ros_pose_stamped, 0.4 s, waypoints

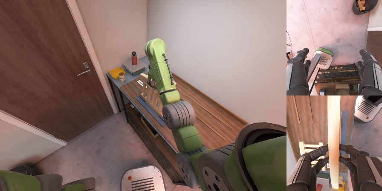R 575 -168 304, 6 -13 -99, -51 85 -15, 17, tips 19 -15 145, 18 18 145, -18 18 145, -18 -16 145. L 26 645 206, 0 0 -100, 92 39 0, 126, tips 18 74 147, 18 -74 147, -18 -74 147, -18 74 147. Base. Camera 107 -10 797, 62 -10 -78, -15 -99 0
right_pose: {position: {x: 0.5749, y: -0.1682, z: 0.3043}, orientation: {x: -0.264, y: 0.962, z: -0.073, w: 0.011}}
right_gripper: {position: 0.0175}
right_thumb: {thumb_x: 0.0189, thumb_y: -0.0151, thumb_z: 0.1455}
right_index: {index_x: 0.0184, index_y: 0.0184, index_z: 0.1455}
right_middle: {middle_x: -0.0184, middle_y: 0.0179, middle_z: 0.1454}
right_ring: {ring_x: -0.0184, ring_y: -0.0156, ring_z: 0.1454}
left_pose: {position: {x: 0.0259, y: 0.6454, z: 0.2065}, orientation: {x: -0.554, y: -0.833, z: 0.002, w: 0.001}}
left_gripper: {position: 0.1261}
left_thumb: {thumb_x: 0.0184, thumb_y: 0.0740, thumb_z: 0.1466}
left_index: {index_x: 0.0184, index_y: -0.0741, index_z: 0.1465}
left_middle: {middle_x: -0.0184, middle_y: -0.0741, middle_z: 0.1465}
left_ring: {ring_x: -0.0184, ring_y: 0.0741, ring_z: 0.1465}
base: {forward: 0.0000, left: 0.0000, turn_left: 0.000}

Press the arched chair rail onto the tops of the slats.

right_pose: {position: {x: 0.5749, y: -0.1682, z: 0.2963}, orientation: {x: -0.260, y: 0.963, z: -0.072, w: 0.013}}
right_gripper: {position: 0.0029}
right_thumb: {thumb_x: 0.0187, thumb_y: 0.0124, thumb_z: 0.1312}
right_index: {index_x: 0.0184, index_y: -0.0254, index_z: 0.1147}
right_middle: {middle_x: -0.0184, middle_y: -0.0256, middle_z: 0.1153}
right_ring: {ring_x: -0.0194, ring_y: 0.0228, ring_z: 0.1231}
left_pose: {position: {x: 0.0264, y: 0.6457, z: 0.2063}, orientation: {x: -0.554, y: -0.833, z: 0.003, w: 0.001}}
base: {forward: -0.0003, left: -0.0001, turn_left: 0.000}
